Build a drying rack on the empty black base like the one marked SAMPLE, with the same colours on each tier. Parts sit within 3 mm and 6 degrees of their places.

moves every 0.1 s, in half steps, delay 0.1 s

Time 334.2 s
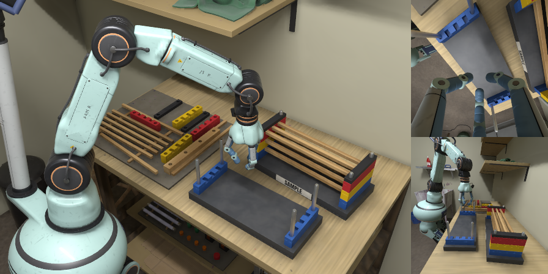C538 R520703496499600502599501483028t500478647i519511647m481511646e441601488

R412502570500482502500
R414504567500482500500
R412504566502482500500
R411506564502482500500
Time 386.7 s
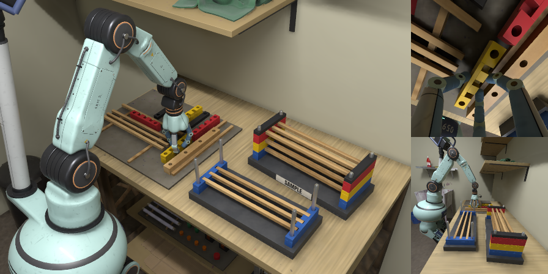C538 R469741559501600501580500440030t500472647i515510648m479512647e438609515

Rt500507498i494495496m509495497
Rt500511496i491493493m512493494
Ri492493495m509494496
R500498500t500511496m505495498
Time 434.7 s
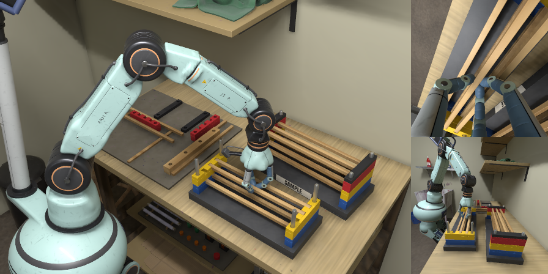C538 R532726489497600494562506578008t500482647i506506646m492506644e463614488

Rt500499500i501501500m499501500
Rt500497500i503502500m497502500
Rt500496499i504502499m496502500
hold
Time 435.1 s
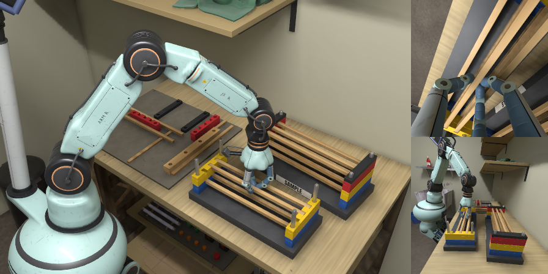C538 R532726489497600494562507578013t500480647i507507646m490507644e463614488

Rt500500499
Rt500502500i507503501m497501501
R500496500i507502501m496501501
R500476500m496502502
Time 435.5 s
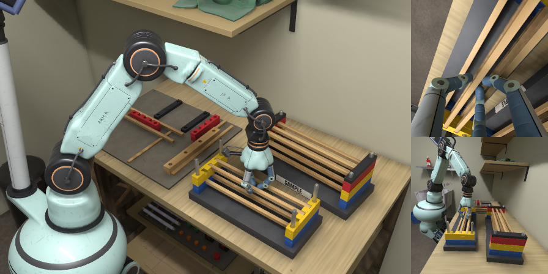C538 R532726489496600494562507578019t500479646i512509646m487509645e463614488

R500456500
R500448500i502500500m498501501
R500454500
R500472500
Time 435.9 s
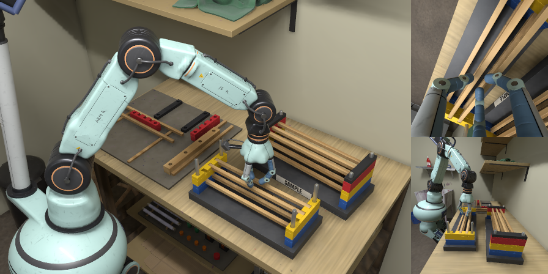C538 R532717489497600494562507578024t500480646i517510646m483510646e458610488

hold
hold
hold
R481488512502490500500t500498500i502501500m498501500
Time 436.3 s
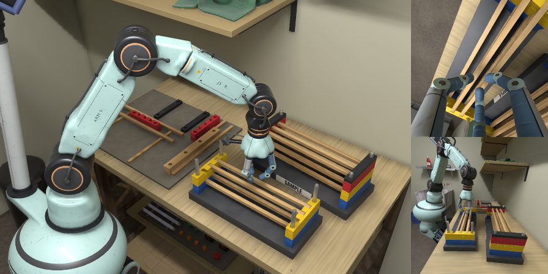C538 R532714489497600494562507578024t500480646i517510646m483510646e458610488

R461474525502478502500
R437466542502464502500t500499500
R422470554502454502500
R415474561502448502500
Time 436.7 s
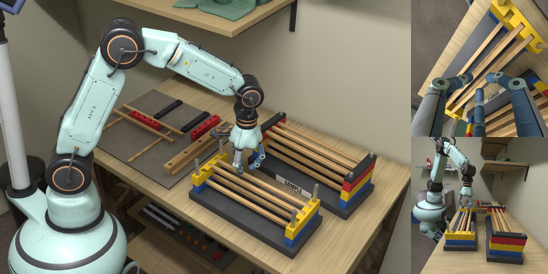C538 R520708497497600495541506591028t500478646i519511646m481511646e446603490

R414478565502448504500
R415484573504448503500
R421492577504450503500
R432502585502454502500
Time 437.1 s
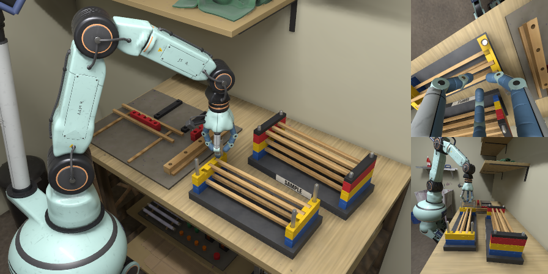C538 R500705515498600496499504600028t500478646i519511646m481511646e432598491

R445514592502460502500
R468530597504470501500
R488544600504478501500
R510552597504484501500
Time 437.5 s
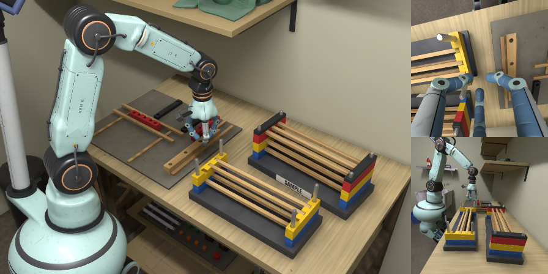C538 R494711533499600496479503598028t500478646i519511646m481511646e434600496

R526556593504488499500
R536554592504486499500
R542550593504482499500
R545546597504476499500
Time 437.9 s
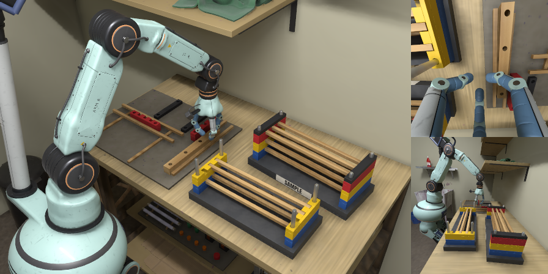C538 R500722554499600498468502595028t500478646i519511646m481511646e446610509

R547542599504470498500
R545536599504464498500
R543532601504458499500
R543528599504454499500
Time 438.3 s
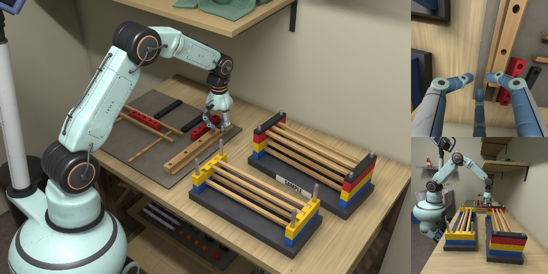C538 R510730578499600499441500580028t500478646i519511646m481511646e455625522

R540526594504454498500
R529524573502462498500
R520520548502474498500
R511512525
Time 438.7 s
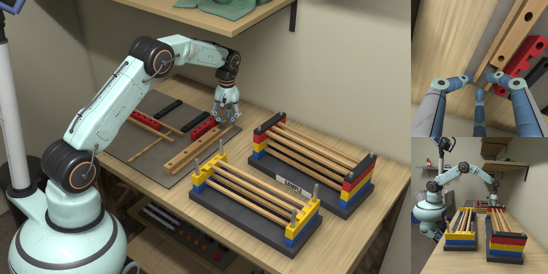C538 R516735592500600500423500563028t500478646i519511646m481511646e461639532

R505504507502496500500
hold
hold
R500524500
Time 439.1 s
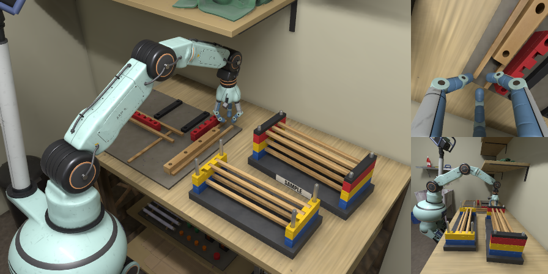C538 R516735592500600500422500563028t500478646i519511646m481511646e461640532

R498546502
R498554502
R502542500
R511526491
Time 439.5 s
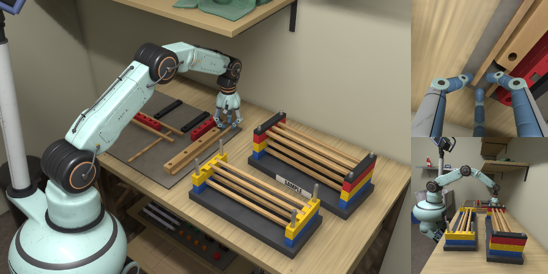C538 R516744592500600500422500563028t500478646i519511646m481511646e462645534

R518508484
R524500481
R524498481
R526500481
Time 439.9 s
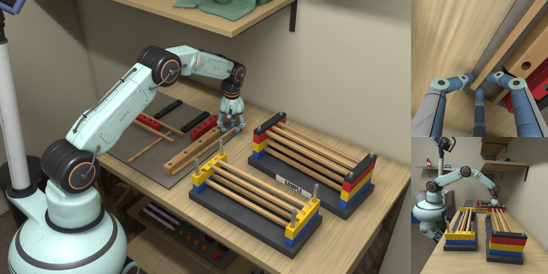C538 R521746588500600500422500563028t500478646i519511646m481511646e465646532

R526500479
R522500481
R518498484
R513486490
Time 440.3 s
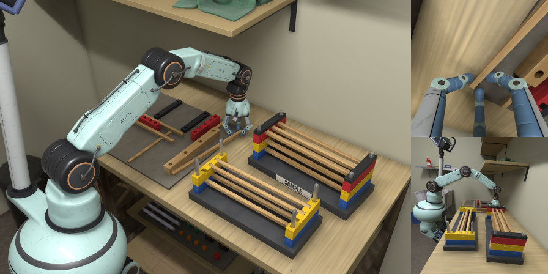C538 R526745584500600500422500563028t500478646i519511646m481511646e467646530

R504472498
R500466500
R498470500
R500484500
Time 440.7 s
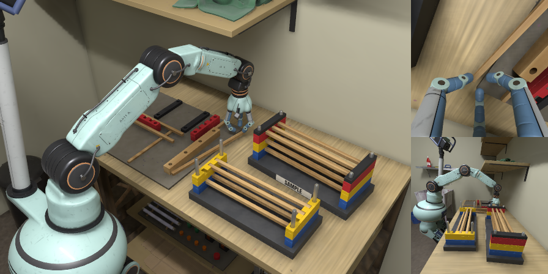C538 R526739584500600501422500563028t500478646i519511646m481511646e466643529

hold
hold
hold
R484494486500504500500
R466490470500508500500
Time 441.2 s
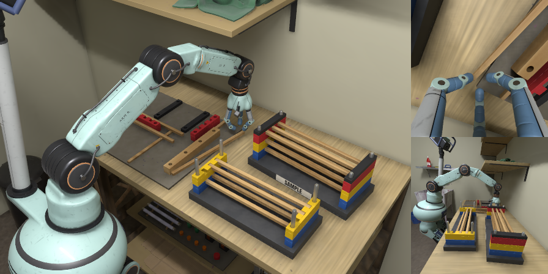C538 R525738583500600500423500564028t500478646i519511646m481511646e465642529

R448490454500512500500
R436494444500512500500
R429492434500512500500
R427490433500510500500
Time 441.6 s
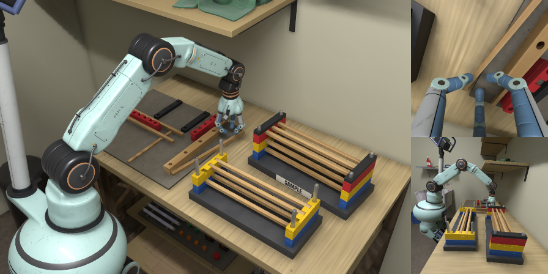C538 R514737573501600501428500569028t500478646i519511646m481511646e458626522

R429488434498510500500
R434488440498508502500
R450494454498506502500
R468500470498506500500
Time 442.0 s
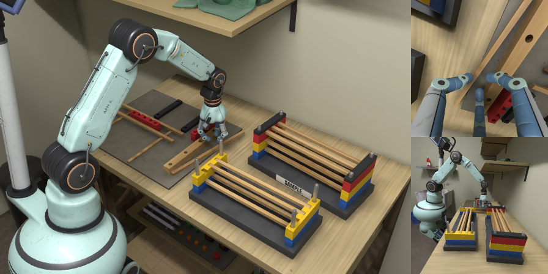C538 R499734560501600501433500574028t500478646i519511646m481511646e449615514

R484500486
hold
hold
hold
